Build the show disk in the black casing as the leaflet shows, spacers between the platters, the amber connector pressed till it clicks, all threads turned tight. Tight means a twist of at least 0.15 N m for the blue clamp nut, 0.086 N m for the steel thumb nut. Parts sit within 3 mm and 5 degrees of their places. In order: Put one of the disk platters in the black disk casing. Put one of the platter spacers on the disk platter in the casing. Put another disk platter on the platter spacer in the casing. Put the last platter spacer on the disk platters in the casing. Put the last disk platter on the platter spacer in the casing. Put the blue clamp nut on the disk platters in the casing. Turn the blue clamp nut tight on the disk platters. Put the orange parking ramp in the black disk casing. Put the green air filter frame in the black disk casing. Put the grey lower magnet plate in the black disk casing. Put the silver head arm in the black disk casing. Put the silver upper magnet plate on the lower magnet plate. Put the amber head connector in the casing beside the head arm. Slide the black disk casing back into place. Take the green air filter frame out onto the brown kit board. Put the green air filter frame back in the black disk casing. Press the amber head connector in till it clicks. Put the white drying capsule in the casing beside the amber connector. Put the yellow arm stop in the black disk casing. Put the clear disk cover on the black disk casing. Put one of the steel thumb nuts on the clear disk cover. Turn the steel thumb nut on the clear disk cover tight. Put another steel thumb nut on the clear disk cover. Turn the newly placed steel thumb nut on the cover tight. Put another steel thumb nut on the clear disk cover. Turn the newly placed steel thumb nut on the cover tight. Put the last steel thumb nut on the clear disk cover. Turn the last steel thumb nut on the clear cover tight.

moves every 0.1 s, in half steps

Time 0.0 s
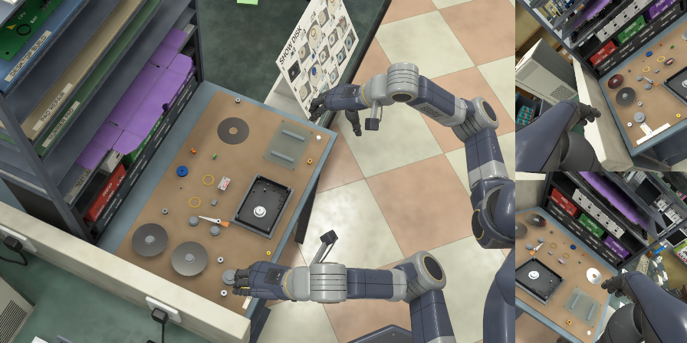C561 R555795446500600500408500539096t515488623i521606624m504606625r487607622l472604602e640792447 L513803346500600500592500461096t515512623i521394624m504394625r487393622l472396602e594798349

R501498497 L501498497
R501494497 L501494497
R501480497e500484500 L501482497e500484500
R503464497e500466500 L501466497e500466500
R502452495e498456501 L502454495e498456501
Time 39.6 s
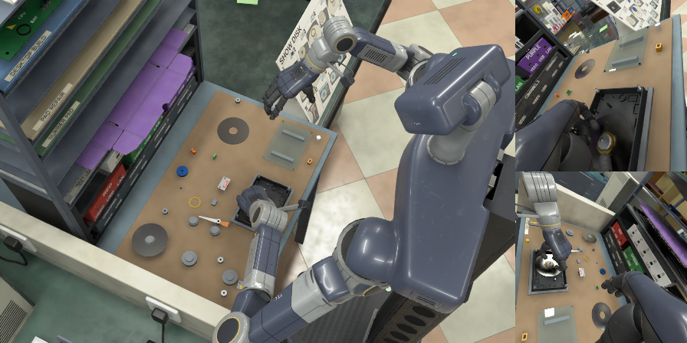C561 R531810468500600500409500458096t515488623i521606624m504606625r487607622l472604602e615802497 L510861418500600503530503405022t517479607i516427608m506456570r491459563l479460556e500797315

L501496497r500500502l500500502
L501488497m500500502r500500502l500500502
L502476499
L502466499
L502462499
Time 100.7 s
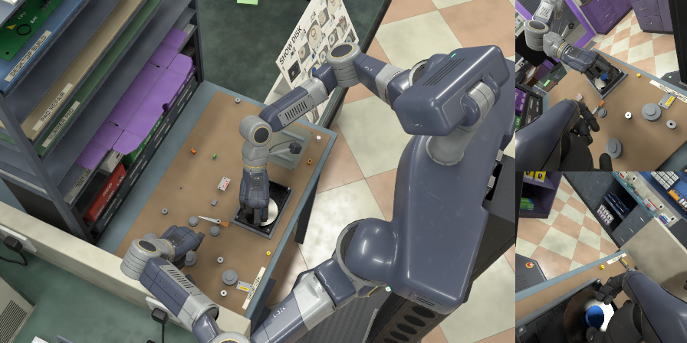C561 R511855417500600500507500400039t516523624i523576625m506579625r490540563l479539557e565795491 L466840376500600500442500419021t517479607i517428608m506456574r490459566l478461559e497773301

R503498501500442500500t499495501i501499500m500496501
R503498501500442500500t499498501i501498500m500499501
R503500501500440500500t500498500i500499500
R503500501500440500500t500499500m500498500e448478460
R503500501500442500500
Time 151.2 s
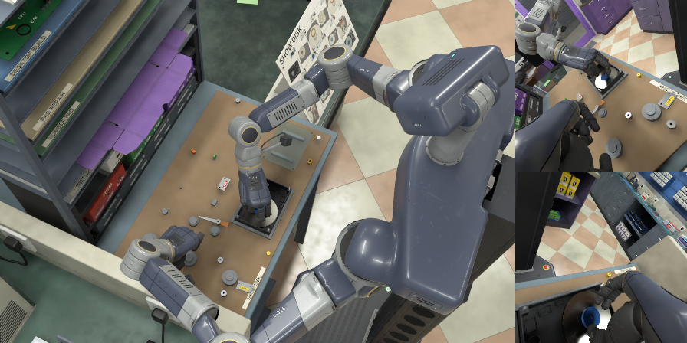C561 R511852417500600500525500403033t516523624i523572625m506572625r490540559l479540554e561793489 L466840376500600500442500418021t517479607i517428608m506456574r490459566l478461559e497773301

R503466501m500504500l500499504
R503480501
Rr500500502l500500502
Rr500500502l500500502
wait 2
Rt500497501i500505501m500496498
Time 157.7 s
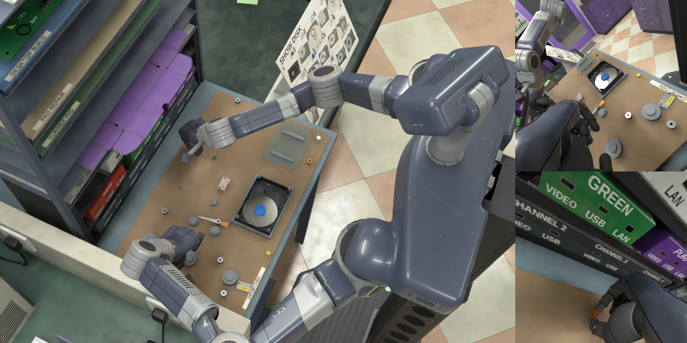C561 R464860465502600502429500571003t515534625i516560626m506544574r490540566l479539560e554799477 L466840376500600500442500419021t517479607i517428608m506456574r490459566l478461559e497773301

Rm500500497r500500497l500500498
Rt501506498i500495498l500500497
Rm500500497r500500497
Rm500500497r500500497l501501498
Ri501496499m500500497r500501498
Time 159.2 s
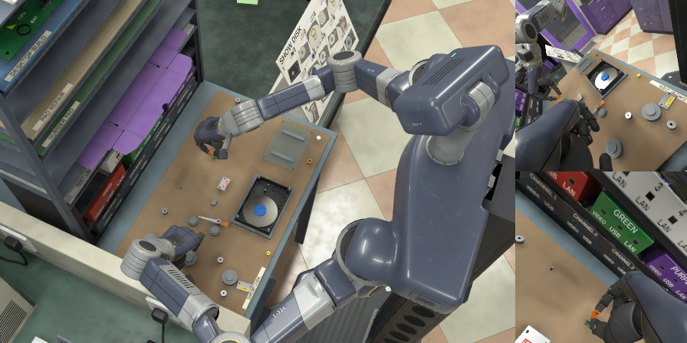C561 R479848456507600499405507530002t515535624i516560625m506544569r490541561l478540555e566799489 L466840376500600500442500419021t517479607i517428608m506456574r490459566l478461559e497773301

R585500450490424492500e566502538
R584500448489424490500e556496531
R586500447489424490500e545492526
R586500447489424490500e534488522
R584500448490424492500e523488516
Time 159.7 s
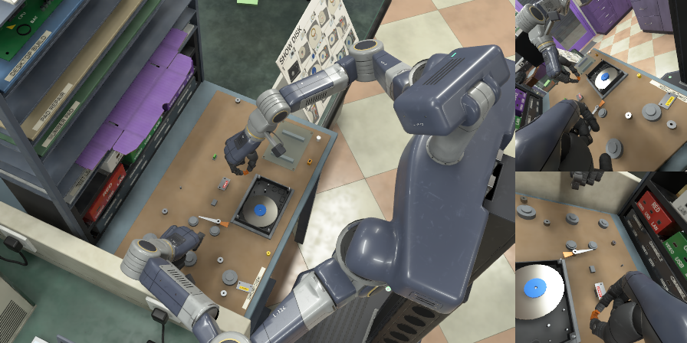C561 R503848441517599499410515459002t515535624i516560625m506544569r490541561l478540555e581798498 L466840376500600500442500419021t517479607i517428608m506456574r490459566l478461559e497773301

R584500448490424492500
R586500447489424490500
R580504450489428490500
R570508457490436492500
R552518469493454494500
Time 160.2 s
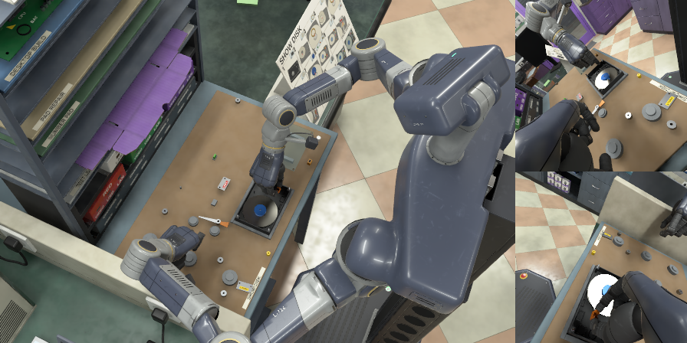C561 R524850429523597503455514412002t515535624i516560625m506544569r490541561l478540555e583797498 L466840376500600500442500419021t517479607i517428608m506456574r490459566l478461559e497773301

R528530485497478497500e492508493
R511528495499492498500
R504514498499498498500
hold
hold
hold
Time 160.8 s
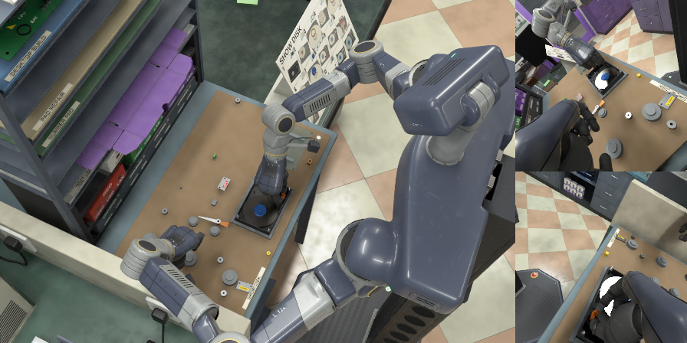C561 R526854427525597504460513409002t515535624i516560625m506544569r490541561l478540555e582799497 L466840376500600500442500419021t517479607i517428608m506456574r490459566l478461559e497773301

R502506504499504503500
R502514504497508503500
R503514501
R503510501499504503500
R503504501501502502500
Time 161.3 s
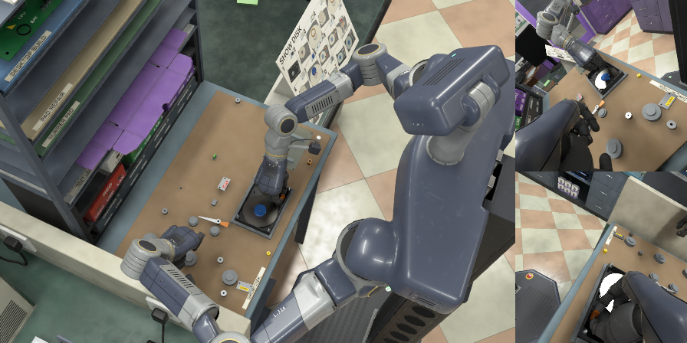C561 R526857428523597501456511411002t515535624i516560625m506544569r490541561l478540555e585801497 L466840376500600500442500419021t517479607i517428608m506456574r490459566l478461559e497773301

hold
R502502499
R500504500
hold
hold
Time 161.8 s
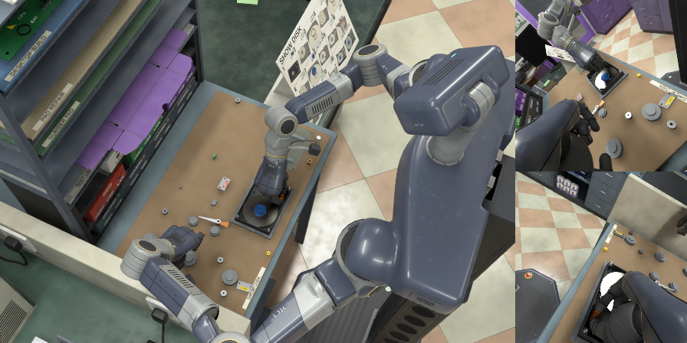C561 R525858428523597502456512411002t515535624i516560625m506544569r490541561l478540555e585801497 L466840376500600500442500419021t517479607i517428608m506456574r490459566l478461559e497773301

hold
R500498500
hold
R499500498
hold
R502500499
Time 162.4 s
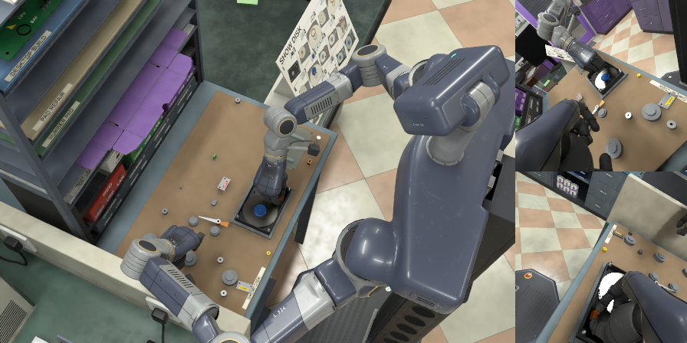C561 R525858428523597502456512411002t515535624i516560625m506544569r490541561l478540555e584801496 L466840376500600500442500419021t517479607i517428608m506456574r490459566l478461559e497773301

hold
R503502501
R503504501
hold
R504500500
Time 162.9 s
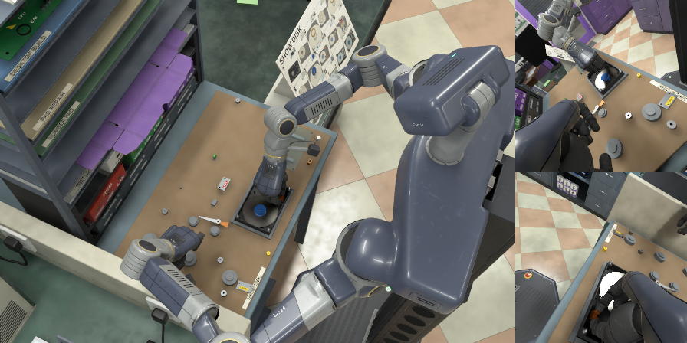C561 R525859428523597502456512411002t515534624i516560625m506544569r490541561l478540555e585801496 L466840376500600500442500419021t517479607i517428608m506456574r490459566l478461559e497773301

R506500499
hold
hold
Rt501503500i500496499
Rt500501500i500499500
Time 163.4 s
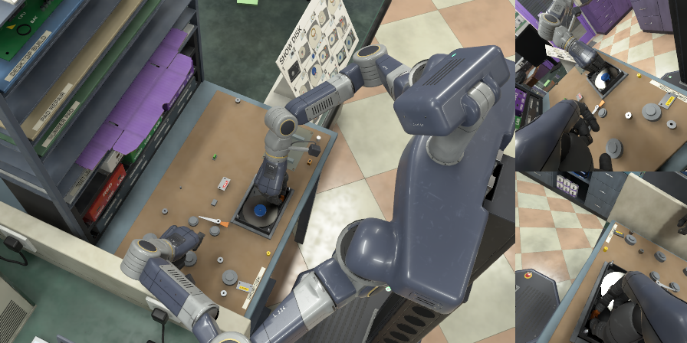C561 R525859428523597502456512411002t515534624i516560625m506544569r490541561l478540555e585802496 L466840376500600500442500419021t517479607i517428608m506456574r490459566l478461559e497773301

Rt500499500i500501500
Rt500498500i500502500
Ri500502500
hold
R502498499i500502500
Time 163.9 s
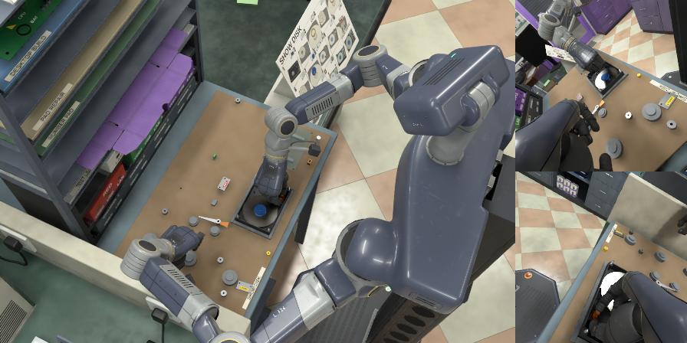C561 R525859428523597502456512411005t515532625i516561625m506544568r490541561l478540555e585802496 L466840376500600500442500419021t517479607i517428608m506456574r490459566l478461559e497773301

R502492499
R502482499
R504468498i500501500
R503460501m500500502r500500502l500500502
R503460501i499500500e492480510
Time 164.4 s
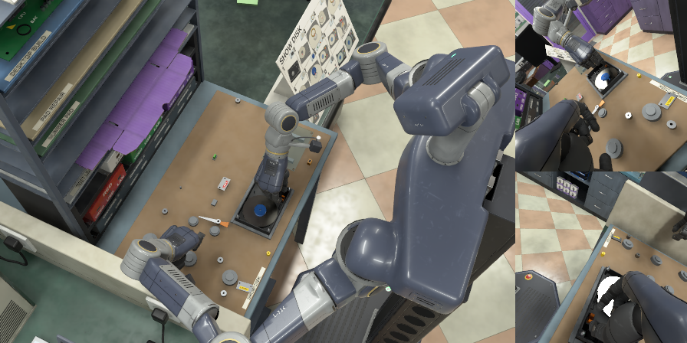C561 R525853428523597502456512411006t515532625i516562625m506544569r490541562l478540556e585800498 L466840376500600500442500419021t517479607i517428608m506456574r490459566l478461559e497773301

R503464501t500499500m500500502
R503478501m500500502r500500502l500500502
Rm500500502
Rm500500502r499500502
Rm500500502l500499501
Rm500500502r500499501
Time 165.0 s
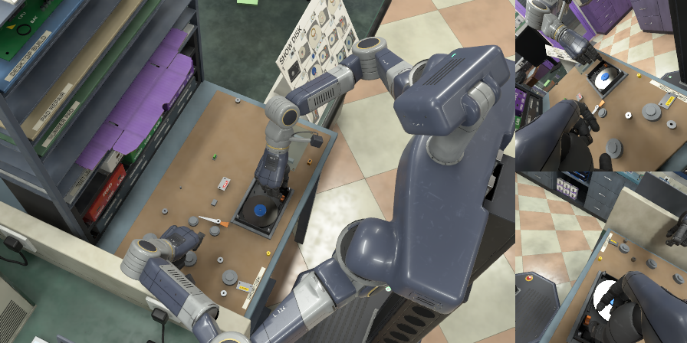C561 R525848428523597502456512411007t515531625i515563625m506543573r490541565l478540559e584797499 L466840376500600500442500419021t517479607i517428608m506456574r490459566l478461559e497773301

Rt500495501i500506502
Rt500483502i499520502l501500500
Rt500468501i499534500
Rt500464498i500535497
Rt500473496i501524496
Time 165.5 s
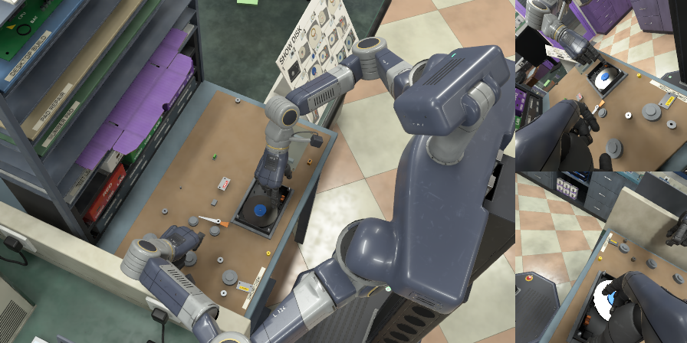C561 R525848428523597502456512411052t515502626i514595626m506544574r490540566l479539559e584797499 L466840376500600500442500419021t517479607i517428608m506456574r490459566l478461559e497773301

hold
hold
hold
Rt500499500
R501498502t500511502i500495502
R493498508t500516501i499489502
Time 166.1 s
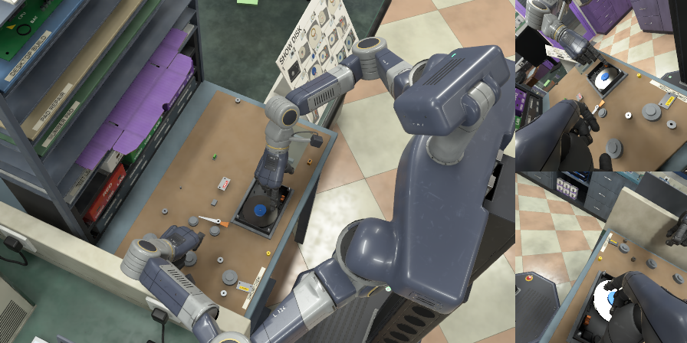C561 R525848428523597502456512411069t515490623i515605624m506544574r490540566l479539559e584797499 L466840376500600500442500419021t517479607i517428608m506456574r490459566l478461559e497773301

R485500511499500503500t500515499i499489502
R484500512500500504500t500510494i500488497
R481500516500500504500t500510487i500490493
R473502523500500504500t501510484i500490487
R468502526501500506500t501510488i501489485
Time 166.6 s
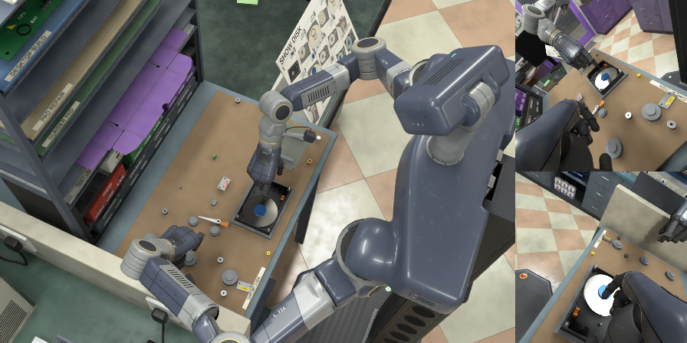C561 R520848431520598501456510411039t515511616i515586621m506544574r490540566l479539559e582797499 L466840376500600500442500419021t517479607i517428608m506456574r490459566l478461559e497773301

R466502527501498506500t501513494i501490489
R464502528499498507500t501510498i502490495e485492500
R463502530499500507500t501510499i501491499
R461502531502500508500i501495500
R461502531502498508500i501495500
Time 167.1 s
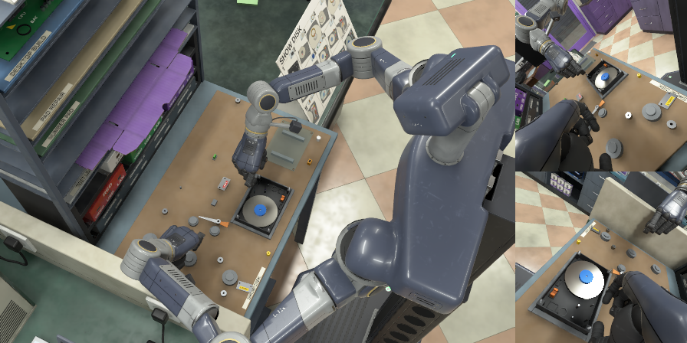C561 R508849440513599502456507410014t517527606i517569608m506544574r490540566l479539559e579796498 L466840376500600500442500419021t517479607i517428608m506456574r490459566l478461559e497773301

R460502532499498507500t499493500i500498499
R459502530499500507500t500493500i500499500
R461502529502500508500t500501500i500498500
R461502531502500508500t501503500e479490497
R461500531500500509500t500504500e479488497
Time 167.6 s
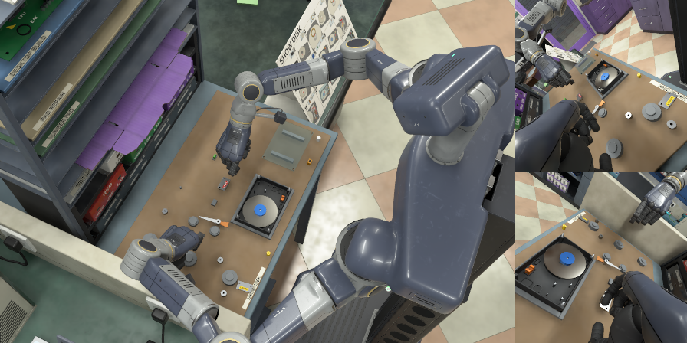C561 R496850449507600502456504410014t517526607i517566608m506544574r490540566l479539559e574795497 L466840376500600500442500419021t517479607i517428608m506456574r490459566l478461559e497773301

R461502531499500507500t500500499i500498499
R462502528501500506500t500501499i500497499m500500498r500500498l500500498
R462502528502498508500t500501500i500499500m500500501r500500501l500499500
R464502528502498508500t500502500i500498500m500500499r500500499l500500499
R472504524501500506500i500501501m500500501r500500501l500500501
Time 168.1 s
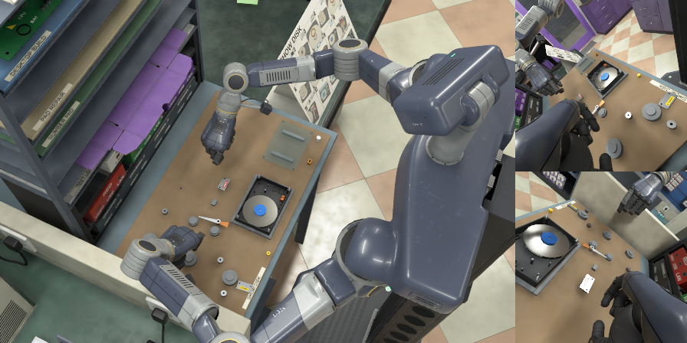C561 R486851456501600502457502410011t517528606i518564608m506543573r490540565l479539559e568793494 L466840376500600500442500419021t517479607i517428608m506456574r490459566l478461559e497773301

R476506520500500504500i500501500
R480506518500500504500
R483508515500500504500
R491512509
R497514503
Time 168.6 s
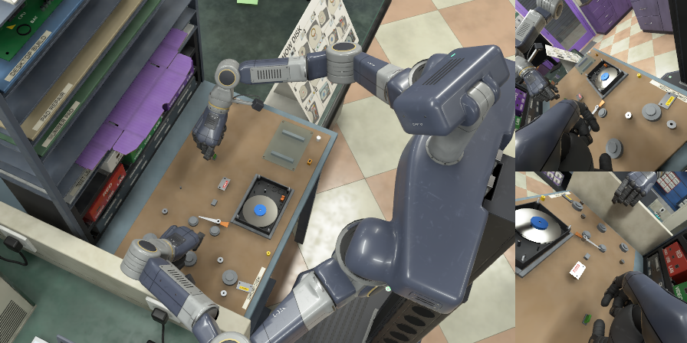C561 R479853461497600501457500410010t517529606i518565608m506543574r490540566l479539559e564794492 L466840376500600500442500419021t517479607i517428608m506456574r490459566l478461559e497773301

R501514502
R501514502
hold
hold
hold
hold
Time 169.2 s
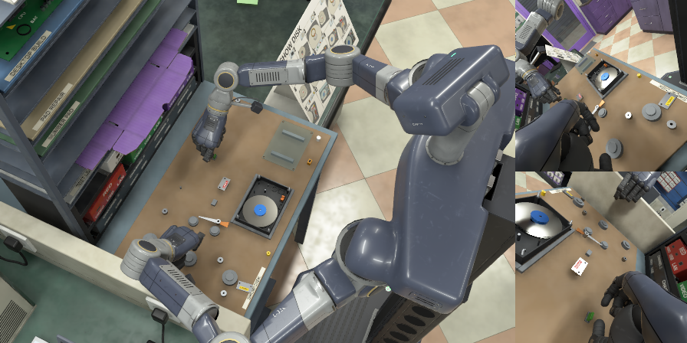C561 R478856461497600501457500410010t517529606i518565608m506543574r490540566l479539559e564795491 L466840376500600500442500419021t517479607i517428608m506456574r490459566l478461559e497773301

R502512499
R502526499500502500500e494504492
R503528497e494504492
R504522498
hold
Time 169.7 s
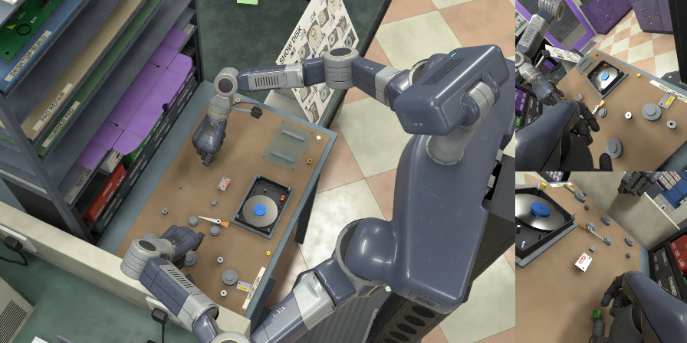C561 R478862461497600501456500410010t517529606i518565608m506543574r490540566l479539559e563796489 L466840376500600500442500419021t517479607i517428608m506456574r490459566l478461559e497773301

R503502501
R503498501
Rt500504500i500495500
hold
Ri501495500
Rt501503500i501495500
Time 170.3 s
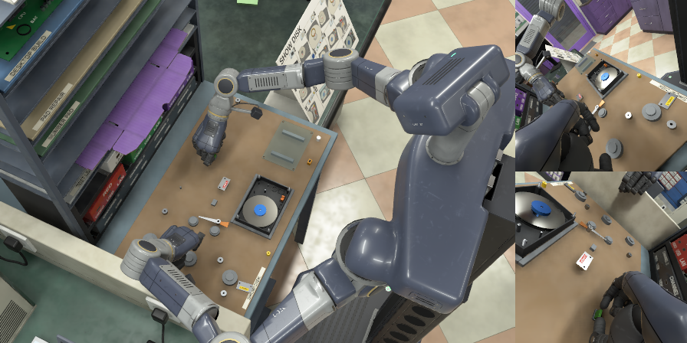C561 R478862461497600502456500410005t517532606i518560608m506543574r490540566l479539559e563796489 L466840376500600500442500419021t517479607i517428608m506456574r490459566l478461559e497773301

Ri501495500
Rt500502500i500495500
Rt500502500i499500500
Rt500500499i500498499
Rt501502498i501496497m500500497r500500498l500500498
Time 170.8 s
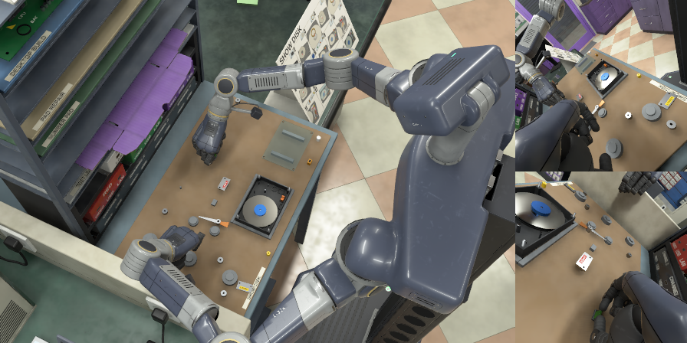C561 R478862461497600502456500410001t517534606i518557608m507543574r490540566l479539559e563796489 L466840376500600500442500419021t517479607i517428608m506456574r490459566l478461559e497773301

Rr500500497l501500497
Rt500503499m500500497
Rm500500497r500500497l501501497
Rm500500497r500500497
Rm500500497l500500498
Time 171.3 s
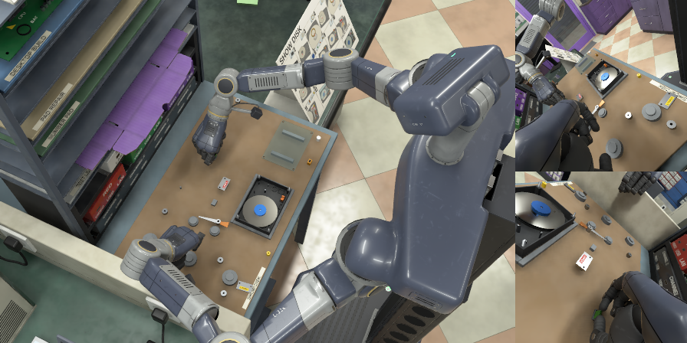C561 R478862461497600502456500410001t518534606i519557608m507544569r490540561l479540555e563796489 L466840376500600500442500419021t517479607i517428608m506456574r490459566l478461559e497773301

Rt500503498m500500497r500500497l500500498
R503496501
R503488501m500501498r500501498
R502472499m500501498l500501499
R504454498
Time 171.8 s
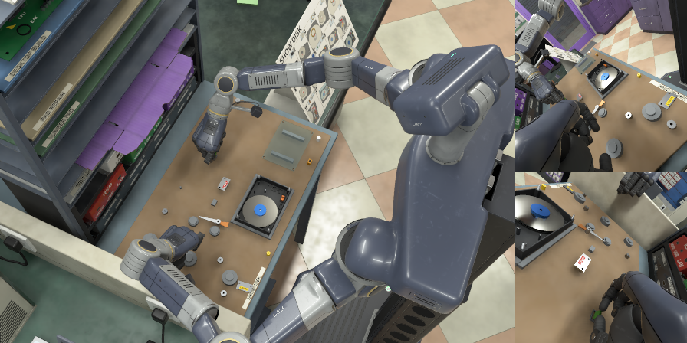C561 R478859461497600502456500410001t518534606i519557608m507544565r491541558l479540553e564795490 L466840376500600500442500419021t517479607i517428608m506456574r490459566l478461559e497773301

R523452483497500497500r499501499
R553462458492500493500e532500522
R575478439489500490500e545512521
R585490427485502487500e550524512
R592498422484502485500e550530503
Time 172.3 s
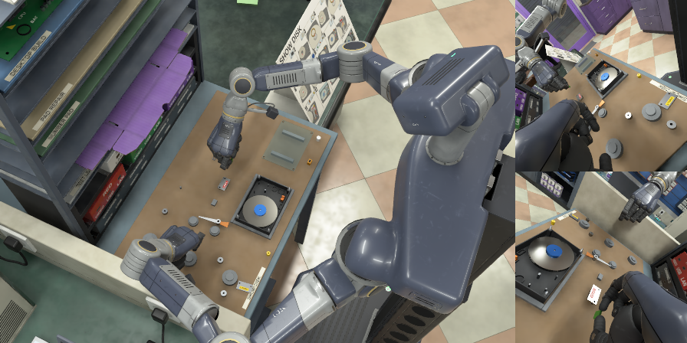C561 R493851449504600494456496410001t518534606i519557608m507545564r490541558l478541552e574797495 L466840376500600500442500419021t517479607i517428608m506456574r490459566l478461559e497773301

R592500422484500485500e550530499
R591500425484500485500e548532495
R591500425484500485500e548530493
R583504431487500486500e542528491
R568508442488500488500e534526489
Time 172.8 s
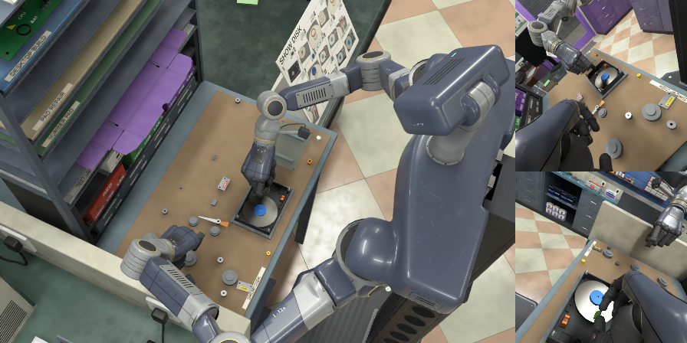C561 R518851428517597480454490412001t518534606i519557608m507545564r490541558l478541552e588805494 L466840376500600500442500419021t517479607i517428608m506456574r490459566l478461559e497773301

R548518460491500491500e525522486
R525530482e514516487
R510528493e505510491
R502514499
hold
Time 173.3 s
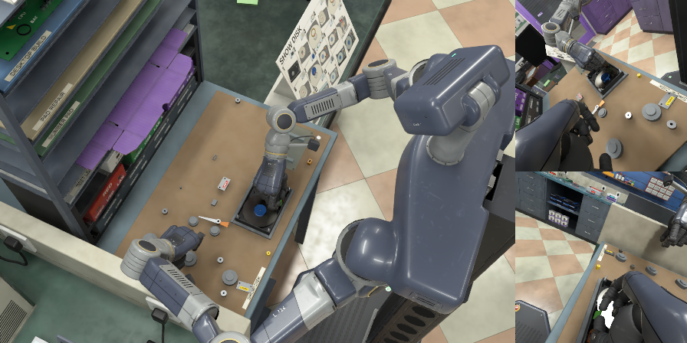C561 R524857422521595477454489412001t518534606i519557608m507545564r490541558l478541552e592809492 L466840376500600500442500419021t517479607i517428608m506456574r490459566l478461559e497773301

R503500501
hold
R502502499499498498500
R502508499498496496500
R502512499497496497500
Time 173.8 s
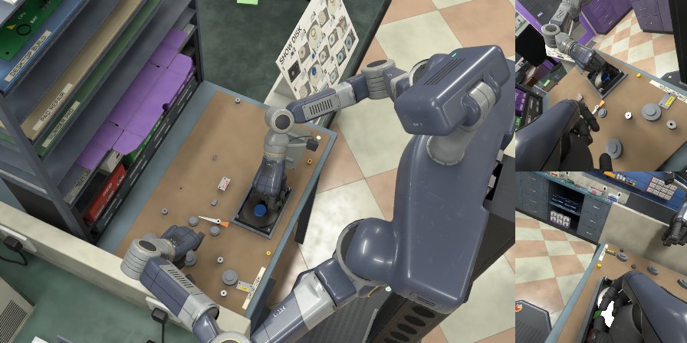C561 R524858422523595477455489411001t518534606i519557608m507545564r490541558l478541552e591809491 L466840376500600500442500419021t517479607i517428608m506456574r490459566l478461559e497773301

R502510499
R502506499
hold
hold
R503500501
R503502501
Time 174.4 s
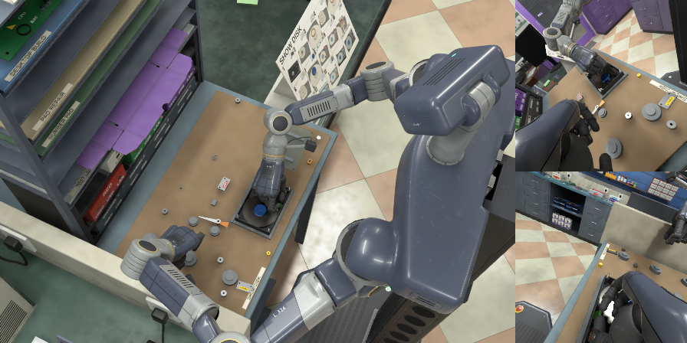C561 R524860422523594476456488411001t518534606i519557608m507545564r490541558l478541552e591810490 L466840376500600500442500419021t517479607i517428608m506456574r490459566l478461559e497773301

hold
R500500500
R501500502i500496499r500501499
R501498502
R502498504
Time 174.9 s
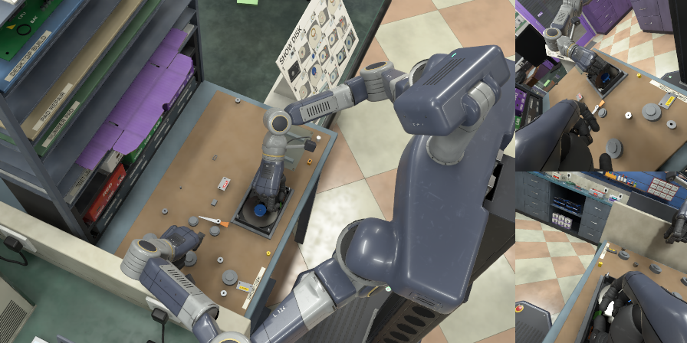C561 R524860422523594476456488411001t518534606i518557608m507545564r490542557l478541552e591810490 L466840376500600500442500419021t517479607i517428608m506456574r490459566l478461559e497773301

hold
R503500503
hold
R503502501
hold
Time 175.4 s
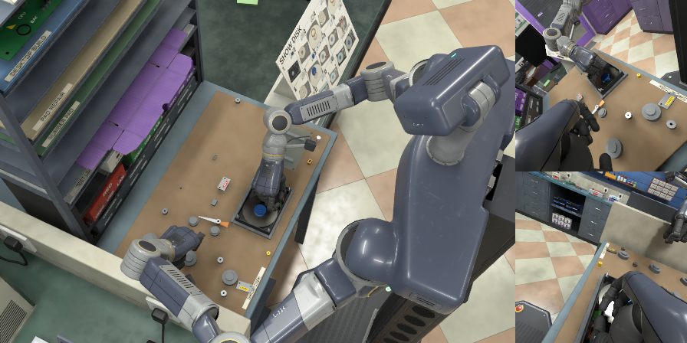C561 R524860422523594476456488411001t518534606i518557608m507545564r490542557l478541552e591810490 L466840376500600500442500419021t517479607i517428608m506456574r490459566l478461559e497773301

R503502501
R504504498
R505504497
R508502498
R506500499
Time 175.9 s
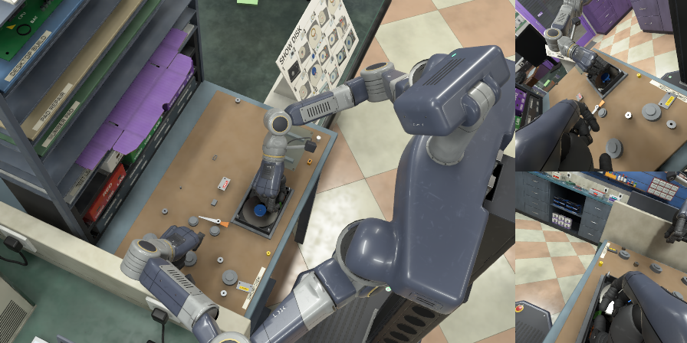C561 R524861422523594476456488411001t518534606i518557608m507545564r490542557l478541552e591811490 L466840376500600500442500419021t517479607i517428608m506456574r490459566l478461559e497773301

hold
hold
Ri501496498
Rt500501499i500498499
Rt500499500i500501500
Rt500498500i500502500
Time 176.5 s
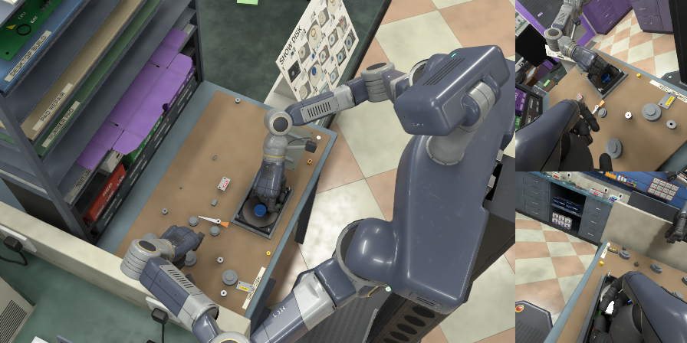C561 R524861422523594476456488411002t518534606i518557608m507545564r490542557l478541552e591811490 L466840376500600500442500419021t517479607i517428608m506456574r490459566l478461559e497773301

Rt500496501i500504500
Rt500498500
Rt500498500
hold
hold
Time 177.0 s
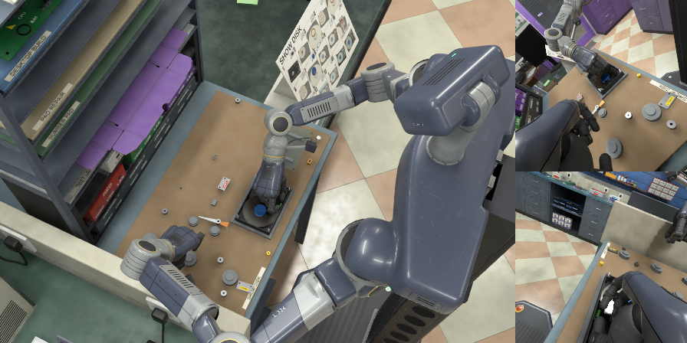C561 R524861422523594476456488411005t518532605i518561609m507545564r490542557l478541552e591811490 L466840376500600500442500419021t517479607i517428608m506456574r490459566l478461559e497773301

R503494501t500498501
R503486501
R503474501
R502464499t500501500i499501499m500499504r500499504l500498502
R502462499m500499507l501498503e489482514
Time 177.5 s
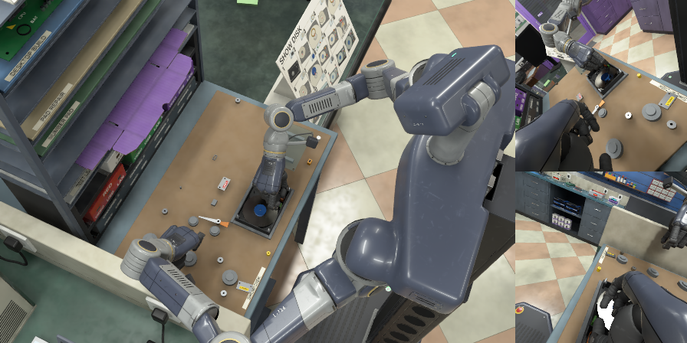C561 R524856422523594476456488411007t518531606i518561608m507544565r490542558l478541553e591809491 L466840376500600500442500419021t517479607i517428608m506456574r490459566l478461559e497773301

R502464499m500499507l500499505
R502476499m500500505r500500502
Rr500500502l500500503
Rm500500502r500500502
Rr500500502l501500502
Rt500497500i500503500r500500502
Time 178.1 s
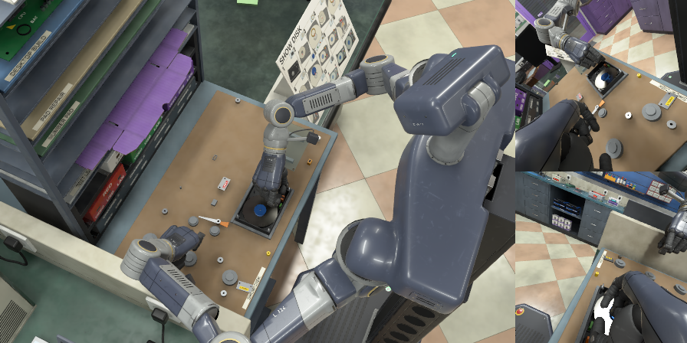C561 R524851422523594476456488411006t518532606i518562608m507543573r490541563l478539559e590807493 L466840376500600500442500419021t517479607i517428608m506456574r490459566l478461559e497773301

R496498482503498501500t499492502i499507500r500500502
R488498459504496505500i499507500
R475500432509494509500t499495500r500499501
R465500410510494513500t500499499r500499501e419494473
R459498398511494515500e406488464
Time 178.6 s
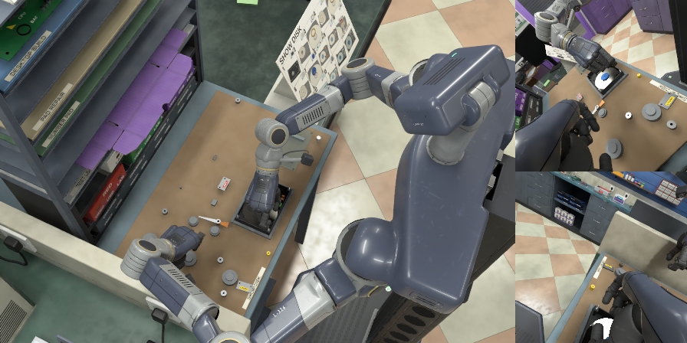C561 R518851405518597483461492408017t517524607i517570608m507543574r490540566l479539560e578806489 L466840376500600500442500419021t517479607i517428608m506456574r490459566l478461559e497773301

R459498391511494515500e400486451
R458500390512494516500e401482438
R459500391512494516500e405478427
R459500393511494515500e413476421
R462500399511494515500e423476414
